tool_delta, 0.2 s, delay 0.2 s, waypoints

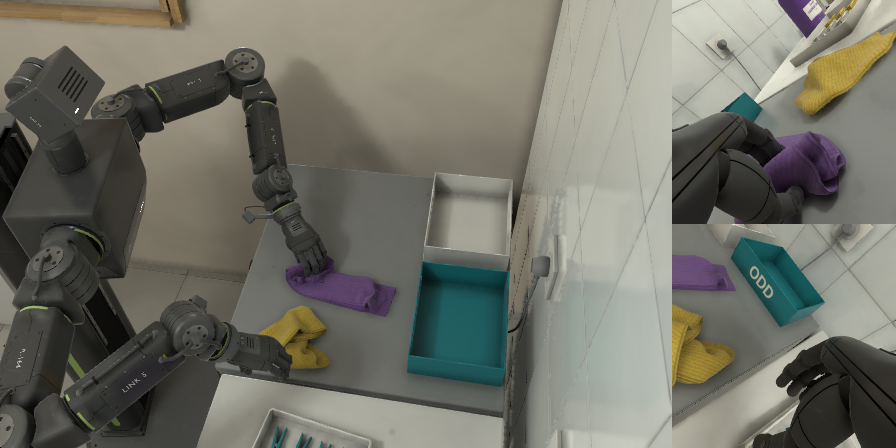R -190 1028 579, 0 100 0, 99 0 14, 44, tips 12 11 104, 18 67 105, 3 68 106, -10 68 102, -23 70 92. L -137 1145 886, 16 95 -27, -49 32 81, 16, tips 13 -30 102, 18 -57 104, 3 -59 104, -11 -58 102, -24 -59 92. Base. Camera 1160, -5 75 66, 100 6 0

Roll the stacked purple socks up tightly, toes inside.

R499500500500500501501t500500500i500500500m500500500r500499500l500500500 L500494503512500500484t500495499i499504499m500503500r500504500l500504500 B500500500
